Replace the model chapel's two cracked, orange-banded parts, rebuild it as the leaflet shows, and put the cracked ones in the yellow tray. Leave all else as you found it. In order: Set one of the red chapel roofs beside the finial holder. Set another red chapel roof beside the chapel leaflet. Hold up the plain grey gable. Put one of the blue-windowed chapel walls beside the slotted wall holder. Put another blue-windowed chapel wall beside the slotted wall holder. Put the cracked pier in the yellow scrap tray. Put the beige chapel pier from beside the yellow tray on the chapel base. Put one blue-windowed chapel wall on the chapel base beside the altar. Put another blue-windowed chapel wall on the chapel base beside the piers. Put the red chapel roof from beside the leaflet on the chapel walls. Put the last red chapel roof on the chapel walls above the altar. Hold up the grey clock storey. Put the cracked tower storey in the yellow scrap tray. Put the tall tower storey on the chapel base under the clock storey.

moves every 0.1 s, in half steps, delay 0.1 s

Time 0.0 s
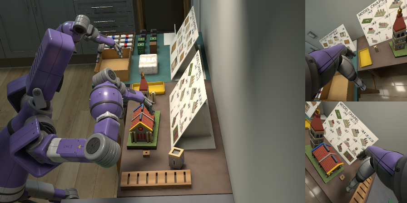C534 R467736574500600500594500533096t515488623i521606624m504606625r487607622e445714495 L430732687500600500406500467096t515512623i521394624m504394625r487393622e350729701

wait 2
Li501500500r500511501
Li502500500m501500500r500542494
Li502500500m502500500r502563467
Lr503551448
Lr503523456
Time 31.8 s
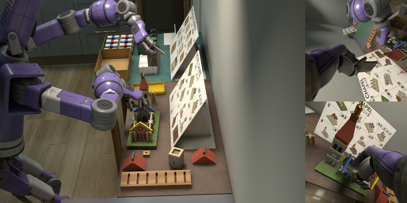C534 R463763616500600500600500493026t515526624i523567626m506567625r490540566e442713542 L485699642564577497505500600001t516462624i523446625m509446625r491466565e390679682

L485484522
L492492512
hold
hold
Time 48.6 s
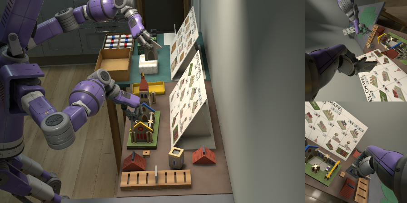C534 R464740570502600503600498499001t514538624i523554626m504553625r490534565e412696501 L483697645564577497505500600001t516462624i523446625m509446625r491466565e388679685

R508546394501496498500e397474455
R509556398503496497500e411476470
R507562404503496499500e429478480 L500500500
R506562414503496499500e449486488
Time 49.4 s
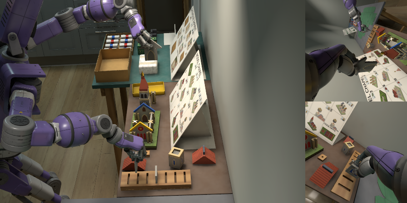C534 R467763535504600505600496505001t514538624i523554626m504553625r490534565e384688490 L483697645564577497505500600001t516462624i523446625m509446625r491466565e388679685

R499532496
R500518500
R500506500
R500500500
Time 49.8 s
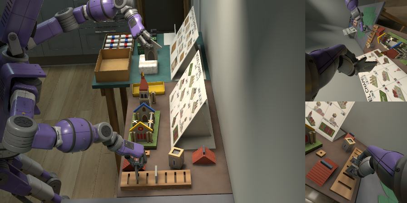C534 R467768534504600506600495504001t514538624i523554626m504553625r490534565e386689490 L483697645564577497505500600001t516462624i523446625m509446625r491466565e388679685

hold
R500500500501498498500
R499508502499498497500
R499516502497496497500
R499520504497496497500
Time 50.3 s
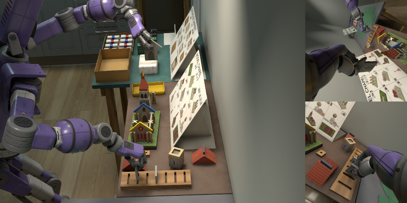C534 R467769534505600505600495505001t514538624i523554626m504553625r490534565e385689490 L483697645564577497505499600001t516462624i523446625m509446625r491466565e388679685

R499522502496498499500
R499516502
R500512500
R500508500
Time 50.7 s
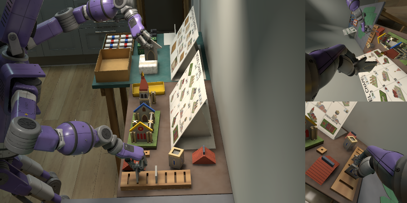C534 R467773534506600503600494507001t514538624i523554626m504553625r490534565e388691490 L483697645564577497505500600001t516462624i523446625m509446625r491466565e388679685

R500508500
R500508500
R500508500
hold
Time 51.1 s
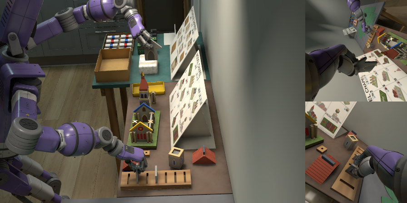C534 R467775534506600503600494507001t514538624i523554626m504553625r490534565e388692490 L483697645564577497505500600001t516462624i523446625m509446625r491466565e388679685

hold
hold
R500506500
R500514500
R500516500499500497500
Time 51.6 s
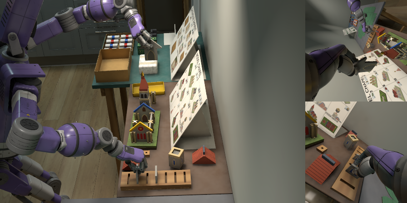C534 R467776534506600503600494507001t514538624i523554626m504553625r490534565e389692490 L483697645564577497505500600001t516462624i523446625m509446625r491466565e388679685

R500512500
R500508500
R500506500498500499500
hold
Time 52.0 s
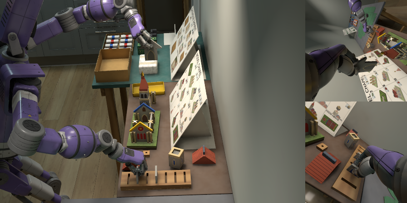C534 R467778534507600502599493507001t514538624i523554626m504553625r490534565e390693490 L483697645564577497505500600001t516462624i523446625m509446625r491466565e388679685

hold
hold
R500504500t502515495i499493498m501493497r500499501
Rt499500500i500499500m500499500r500500499
Rt500499500i500501500m500501500r500500499
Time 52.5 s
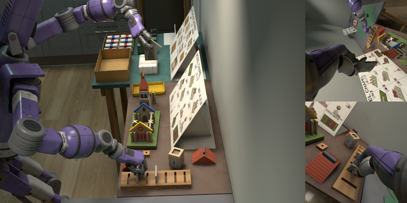C534 R467778534508600502599492507002t514537624i523555626m504553626r490534566e390693491 L483697645564577497505500600001t516462624i523446625m509446625r491466565e388679685

Rt500499500i500502500m499502500r500501500
R500498500t500499499i500502499m499502499
R498490499t500498500i500503500m499503500
R498482499t501492500i500508500m501509500r500502500e485498495
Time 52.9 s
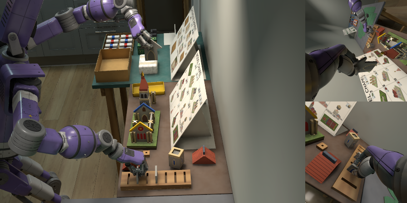C534 R467778534507600502599493507006t514535624i523557625m503555625r490535566e390693491 L483697645564577497505500600001t516462624i523446625m509446625r491466565e388679685

R498474499t501488500i500513500m502514500r500504500
R498462499t501485500i500515500m502517500
R496450501t500490500i501511500m502512500r500503501
R500436506
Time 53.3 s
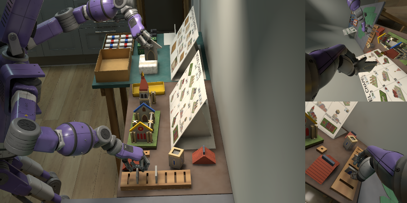C534 R466771534507600502599492507038t515520625i523573626m505574626r490539566e386691490 L483697645564577497505499600001t516462624i523446625m509446625r491466565e388679685

R505424518499502502500
R515424540499504502500
R521430565501506503500
R525442587501506504500
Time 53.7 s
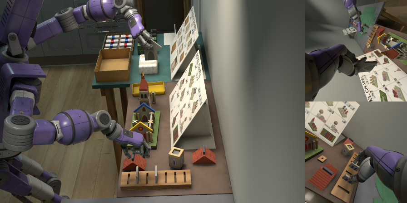C534 R469755542506600502600494504042t515518625i524575626m506575626r490540566e388689490 L483697645564577497505499600001t516462624i523446625m509446625r491466565e388679685

R524458598499504504500
R519472607499504502500
R512482609499506502500
R505490613499506502500
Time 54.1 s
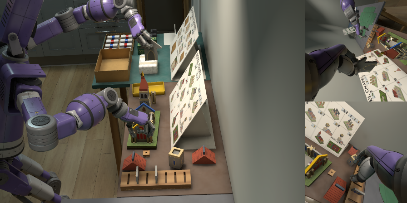C534 R472749560504600501600496501042t515518625i524575626m506575626r490540566e401693495 L483697645564577497505499600001t516462624i523446625m509446625r491466565e388679685

R498498613499504502500
R490506612499504502500e594534576
R483510608499504502500e586528581
R476514604499506502500
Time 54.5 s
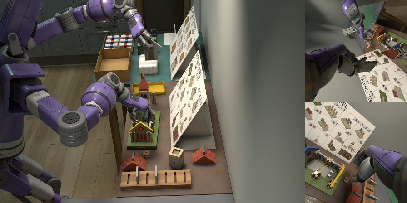C534 R471749583503600501600497498042t515518625i524575626m506575626r490540566e422701508 L483697645564577497505499600001t516462624i523446625m509446625r491466565e388679685

R469524597
R467532584499504502500
R468538568499504502500
R476544543499504502500
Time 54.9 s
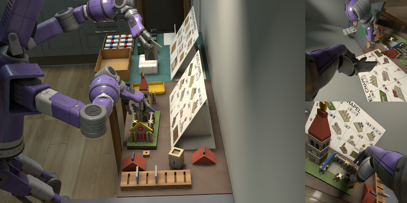C534 R464755604501600500600499494042t515518625i524575626m506575626r490540566e437708529 L483697645564577497505499600001t516462624i523446625m509446625r491466565e388679685

R486546523499502502500
R495542509
R499532504
R500518500
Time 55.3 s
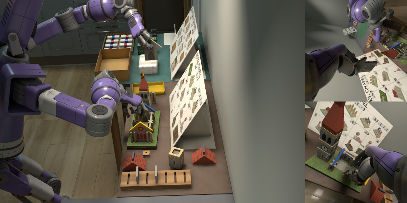C534 R463763607500600500600500493042t515518625i524575626m506575626r490540566e438712533 L483697645564577497505499600001t516462624i523446625m509446625r491466565e388679685

hold
hold
hold
R500512500502502501500t500506500i500494500m500495500
R499526502
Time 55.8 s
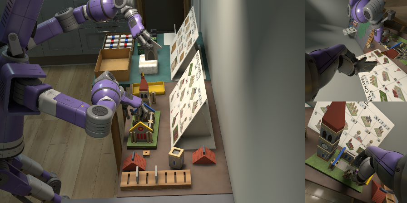C534 R463765607500600500600500492040t515519625i524574626m506574626r490540566e438713533 L483697645564577497505500600001t516462624i523446625m509446625r491466565e388679685

R500536500t500506500i500494500m500495500
R500536500t500505500i500494500m500494500
R500528500t500505500i500494500m500495500
R498522499t500505500i500493500m500494500
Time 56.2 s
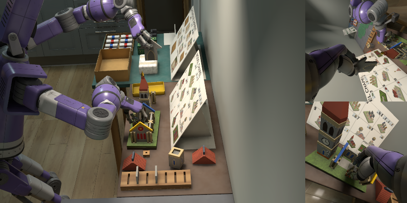C534 R462772607500600500600500492024t515527625i524565626m506567626r490540566e438716533 L483697645564577497505500600001t516462624i523446625m509446625r491466565e388679685

R500512500t500505500i500493500m500494500
R500506500t500505500i500493500m500494500
Rt500500499i499499499m500494499
Rt501507498i499495498m500498498
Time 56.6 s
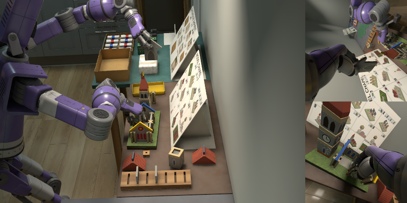C534 R463774607500600501600500492018t515528625i524561626m506561626r490540566e437716533 L483697645564577497505499600001t516462624i523446625m509446625r491466565e388679685

Rt502517495i498491497m500494497r500501498
R500502500t503527491i498487496m500491496r500500497
Rt503528490i497485495m500489495r500500497
Rr500500497
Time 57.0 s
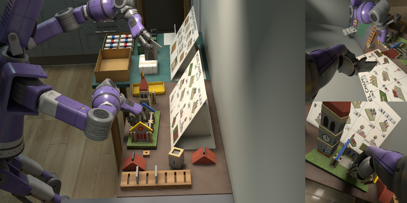C534 R463774607500600501600500492015t515530624i524560626m506561625r490540564e437717533 L483697645564577497505500600001t516462624i523446625m509446625r491466565e388679685

Rm499488495r500496500
Rr500497500
Rm499489495r500497501
Rr500498502
Rr500498502
Rr500498502
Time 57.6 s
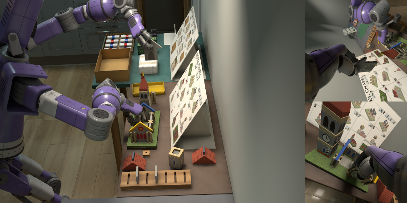C534 R462774607500600501600500492015t514530624i523560626m506561625r490534566e437717533 L483697645564577497505500600001t516462624i523446625m509446625r491466565e388679685

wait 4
R500492500
R500484500
R500472500
R499464502
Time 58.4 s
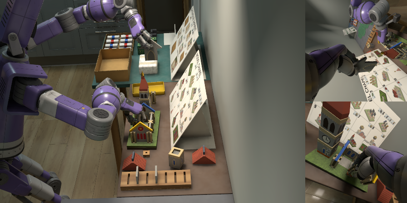C534 R462772607500600501600500492015t514530624i523560626m506561625r490534566e438715533 L483697645564577497505500600001t516462624i523446625m509446625r491466565e388679685

R491448508500496500500
R482436517500492500500e511472512
R465432537500490500500
R450438558499488502500
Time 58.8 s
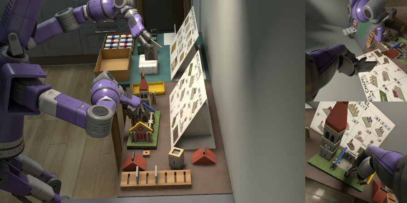C534 R461763608500600501600500494015t514530624i523560626m506561625r490534566e439712534 L483697645564577497505499600001t516462624i523446625m509446625r491466565e388679685

R443454576497488501500
R442462591500488500500e533474603
R448474599500488500500e528452611
R458480602500490500500e521438613
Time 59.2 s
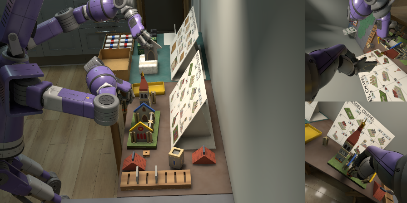C534 R448751626500600501600500504015t514530624i523560626m506561625r490534566e446706555 L483697645564577497505499600001t516462624i523446625m509446625r491466565e388679685

R466490607500490500500e510438614
R475496612500488500500e499458611
R490498612500488500500
R501504611499488502500
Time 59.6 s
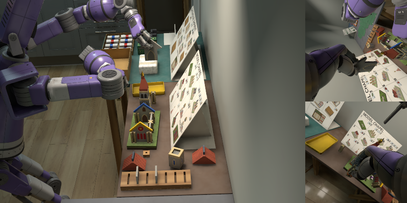C534 R442749648500600500599500512015t514530624i523560626m506561625r490534566e446697578 L483696645564577497505499600001t516462624i523446625m509446625r491466565e388678685

R513510613502488501500
R523512612502488501500
R534516605502488501500
R545520604503488499500
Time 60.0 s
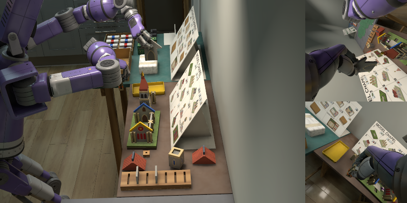C534 R445751671499600499598501520015t514530624i523560626m506561625r490534566e441698595 L483697645564577497505499600001t516462624i523446625m509446625r491466565e388679685

R555524597503488499500
R560526588503488499500
R560530575503488499500
R558536562501490498500e462534553
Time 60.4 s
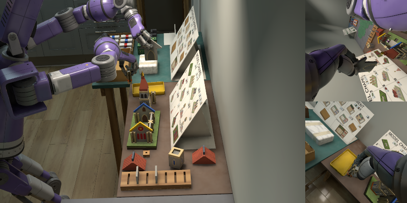C534 R454755688499600499596501527015t514530624i523560626m506561625r490534566e436700606 L483697645564577497505499600001t516462624i523446625m509446625r491466565e388679685

R546540542501492498500
R530544524503492499500
R518540510
R508536500
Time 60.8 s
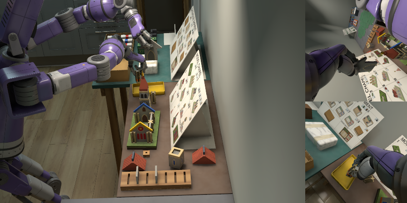C534 R464763699500600500594501533015t514530624i523560626m506561625r490534566e429707616 L483696645564577497505499600001t516462624i523446625m509446625r491466565e388679685

R504520499
hold
hold
hold
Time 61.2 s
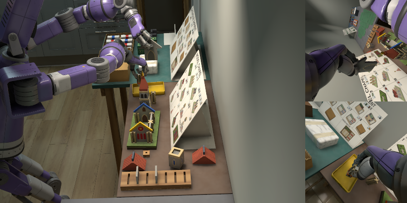C534 R464767699500600500594500534015t514530624i523560626m506561625r490534566e428708616 L483697645564577497505499600001t516462624i523446625m509446625r491466565e388679685

R503512499503502499500
R504524499
R505534497504504499500
R503536499
R503532499503502499500
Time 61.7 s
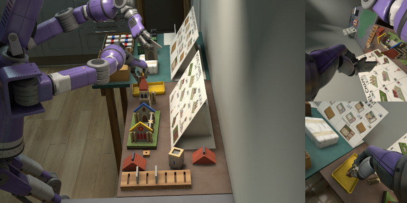C534 R465772699501600502595499531015t514530624i523560626m506561625r490534566e428712616 L483697645564577497505500600001t516462624i523446625m509446625r491466565e388679685

R500522500
R500512500
R500508500
hold
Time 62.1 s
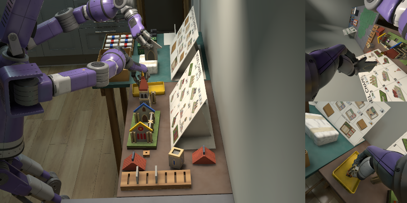C534 R465776699501600503595498531015t514530624i523560626m506561625r490534566e427713616 L483697645564577497505499600001t516462624i523446625m509446625r491466565e388679685

hold
Rt502514496i499493498m500494498r500499501
R500504500t500499500i500499500m500499500r500500501
Ri500501500m500501500r500500499
R500502500t500499500i500502500m500502500r500501499
R500498500t500499500i500502500m500502500
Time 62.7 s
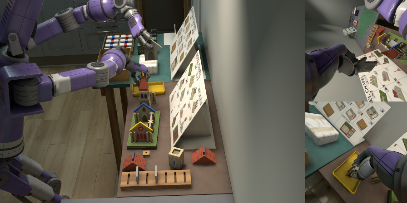C534 R465776699501600503595498531019t514528624i524562626m507562625r490534566e427714616 L483697645564577497505500600001t516462624i523446625m509446625r491466565e388679685

R500490500t500498500i500503500m500503500
R500480500t500492499i500510499m500508499r500502500
R498472499t501489500i500513499m500512500r500504500
R499462497t501492500r500504501
